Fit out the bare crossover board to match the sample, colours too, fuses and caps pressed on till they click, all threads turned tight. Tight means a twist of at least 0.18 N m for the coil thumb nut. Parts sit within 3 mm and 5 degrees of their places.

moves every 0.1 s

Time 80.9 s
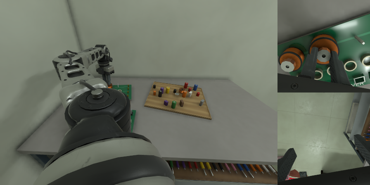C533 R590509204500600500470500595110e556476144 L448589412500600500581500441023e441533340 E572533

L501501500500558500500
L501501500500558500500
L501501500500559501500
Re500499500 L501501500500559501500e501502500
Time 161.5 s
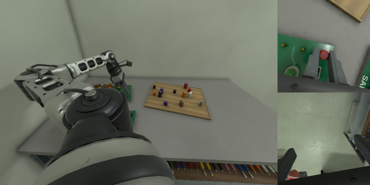C533 R590510204500600500470500595110e556477143 L485588385540591502504500400017e424540323 E572533

L500520500
L499519501
L499515500
L500510500
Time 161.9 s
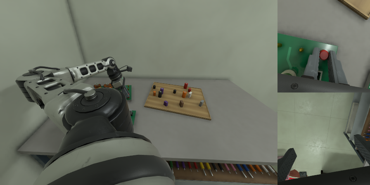C533 R590510204500600500470500595110e556477144 L485594385541591503504501400017e425541323 E572533

L500509500
hold
hold
L499505500e501503501
L499501500499500501513e501503501
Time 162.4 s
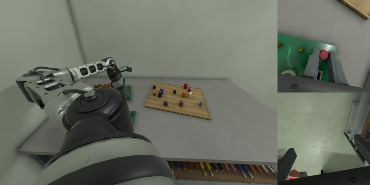C533 R590510204500600500470500595110e556477144 L485594385541591503504501400017e425542323 E572533

hold
hold
hold
L500498500
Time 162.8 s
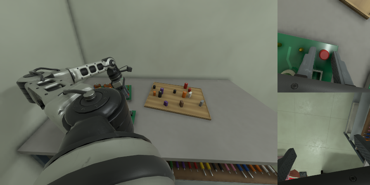C533 R590510204500600500470500595110e556477143 L485595385541591502504500400030e425542322 E572533

L500490500
L501481500500500500505
L506474501500499500500
L514472504500497500500
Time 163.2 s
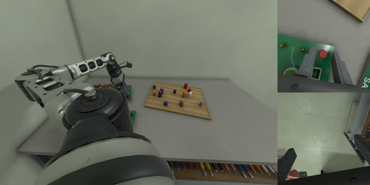C533 R590510204500600500470500595110e556477143 L486587385541591502505500400030e425540323 E572533

L531480509500492500500e512494517
L547491514500489500500e522496528
L558498518500486500500e529494533
L563499520500485500500e536492535
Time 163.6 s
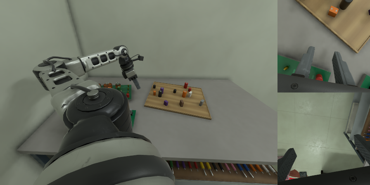C533 R590509204500600500470500595110e556477144 L504581391539592508521500402035e433536333 E572533

L565500520501484500500e541493534
L565500520501484500500e546496532
L564500520500484499500
L564500520500484499500
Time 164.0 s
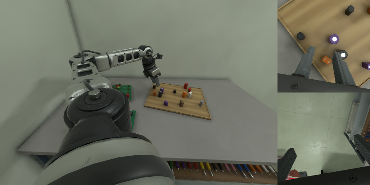C533 R590510204500600500470500595110e556477143 L533582399536592517543500410035e454534348 E572533

L564500520501484500500
L564500520501484500500
L564500520501484500500
Re500499500 L562500519501485500500e574496502
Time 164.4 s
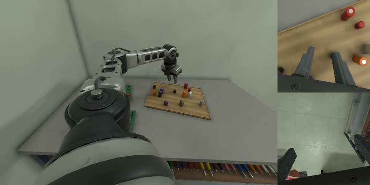C533 R590510204500600500470500595110e556477143 L561582407531592525563500422035e483534355 E572533

L555503517501487500500
L547504516502488500500
L535507512501491500500
L522507508501494500500
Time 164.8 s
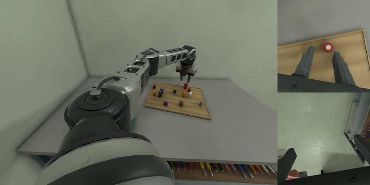C533 R590510204500600500470500595110e556477143 L582584413526592530575500434035e512534350 E572533

L510506505
hold
hold
hold
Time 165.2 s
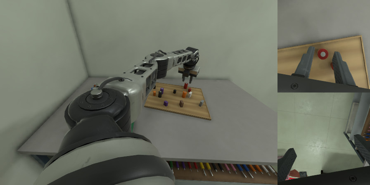C533 R590510204500600500470500595110e556477143 L585586414525592531577500436035e517535348 E572533

hold
hold
L500499502
hold
hold
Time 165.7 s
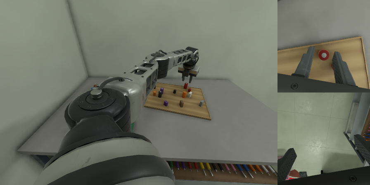C533 R590510204500600500470500595110e556477143 L585585414525591531577501436035e518535348 E572533

hold
L500505498
L501510497
L500514498
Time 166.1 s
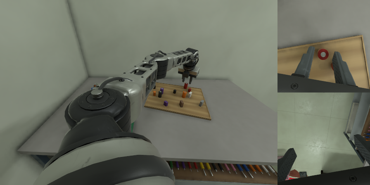C533 R590510204500600500470500595110e556477143 L585587414525591531577501436035e517535348 E572533

L500516499
L500512500
L500506500
hold
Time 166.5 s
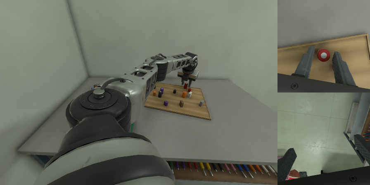C533 R590510204500600500470500595110e556477143 L585592413525591531577501436035e517538348 E572533

hold
L500500500
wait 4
L501501499
hold
hold
hold
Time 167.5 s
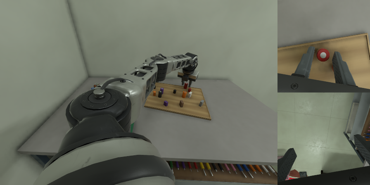C533 R590510204500600500470500595110e556477143 L585593413525591531577501436035e517538348 E572533

L499500500500499500465
hold
hold
hold
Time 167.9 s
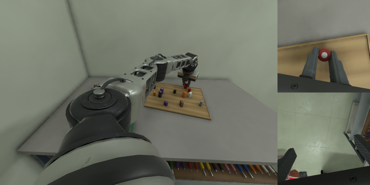C533 R590510204500600500470500595110e556477143 L585593413525591532578501437021e517538348 E572533

L500495500
L500488500
L499478500
L497468500500501500500
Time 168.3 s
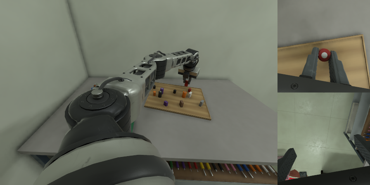C533 R590510204500600500470500595110e556477143 L584586413525591532577501437021e516535349 E572533

L488467499500502500500
L473476496500503500500
L457487495500504500500
L445495493499505500500
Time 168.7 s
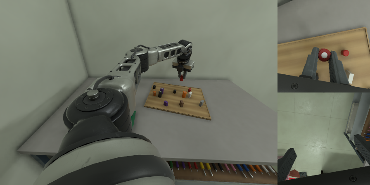C533 R590510204500600500470500595110e556477143 L574577412526591531575501434021e500531354 E572533

L440499491499506500500
L438501491499506500500
L437501492499506500500
L437501492499506500500
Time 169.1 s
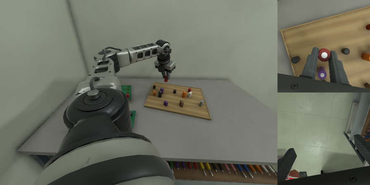C533 R590510204500600500470500595110e556477143 L544577408530591528568500427021e471533353 E572533

L437501491499506500500
Re500500500 L438500491499507500500e449508479
L438500492500507500500e453509476
L438501492500506500500e457510473
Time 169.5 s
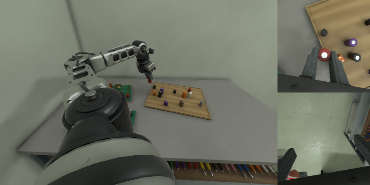C533 R590510204500600500470500595110e556477143 L516576405533591525561500421021e448536344 E572533

L437501492499506501500
L437501492499506501500
L437500492500506500500e469507470
L438500492500506500500e474510471
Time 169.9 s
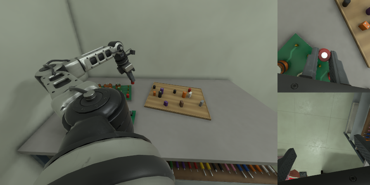C533 R590510204500600500470500595110e556477143 L489576401535591522553500415021e432539332 E572533

L439500492499506500500e479507474
L440501492499506500500e482504475
L447503493500505501500e487504481
L459507494500504501500
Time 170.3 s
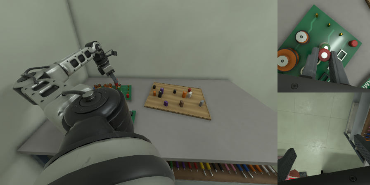C533 R590510204500600500470500595110e557477144 L465577398536591519546500411021e424542321 E572533

L475509497
L489509499500501500500
L497506500
hold
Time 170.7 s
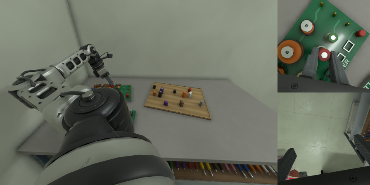C533 R590510204500600500470500595110e556477143 L460580398537591518544500410021e422543319 E572533

hold
hold
L501504500
L501509500
L501516501
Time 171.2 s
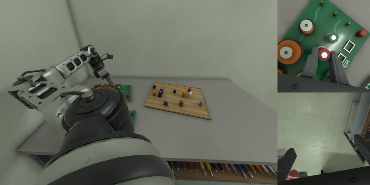C533 R590510204500600500470500595110e556477143 L460582398536591518545500410021e422544318 E572533

L501520500
L500519500
L500514500
L499509500
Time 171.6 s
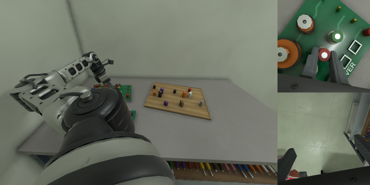C533 R590510204500600500470500595110e556477144 L460590398536591519545500411021e422546318 E572533

L500505500
hold
hold
L501500500500500500513
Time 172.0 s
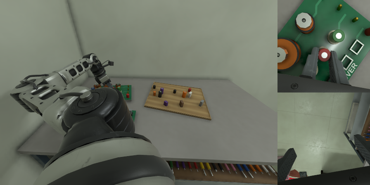C533 R590510204500600500470500595110e556477143 L460591398536591518545500411021e422546318 E572533

Le501504500
L500500500
hold
L499496500
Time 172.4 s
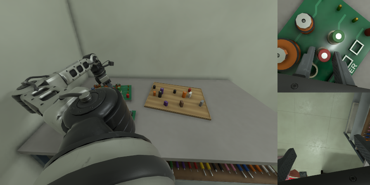C533 R590510204500600500470500595110e556477143 L460591398536591518545500411034e423547318 E572533

L500489500
L501483500
L503479500
L510482502499500502500
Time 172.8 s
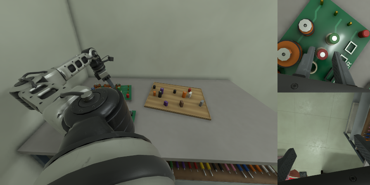C533 R590510204500600500470500595110e556477143 L461583398536591518545500411034e423545319 E572533

L522490506498500504500
L537497509497500506500e516492525
L549500512496500507500e524490533
L555500513496500508500e531489537
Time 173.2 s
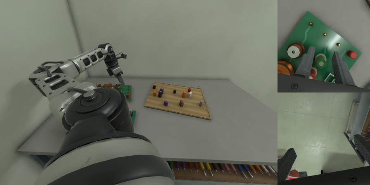C533 R590510204500600500470500595110e556477143 L478582402527595513545500410034e429540329 E572533

L556501513496500509500e538488539
L557501514496500509500e545490538
L557501514496500509500
L557500514496500508500
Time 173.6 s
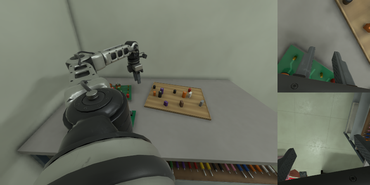C533 R590510204500600500470500595110e556477143 L503582408514599507544500410034e449535345 E572533

L557500513496500508500
L554502513496500508500
L549507512497500508500
L537509508498500506500
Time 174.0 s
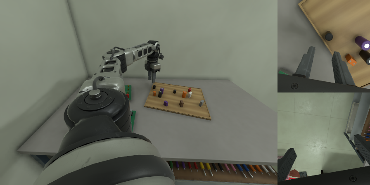C533 R590510204500600500470500595110e556477143 L526584413502600501545500410034e478533355 E572533

L521508504499500503500
L508505503500500501500
hold
L501500501
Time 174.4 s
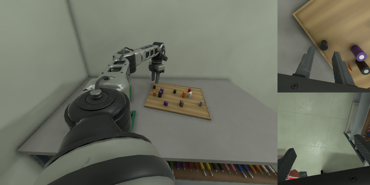C533 R590510204500600500470500595110e556477143 L530586414500600500545500411034e487534355 E572533

hold
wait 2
L500507500
L500515499
L499521499
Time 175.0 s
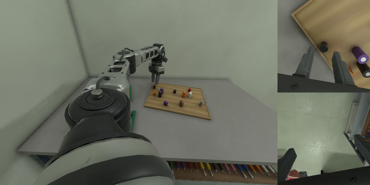C533 R590510204500600500470500595110e556477143 L530589414500600500545500411034e487535355 E572533

L499523499
L500517500
L501509500
L500504500
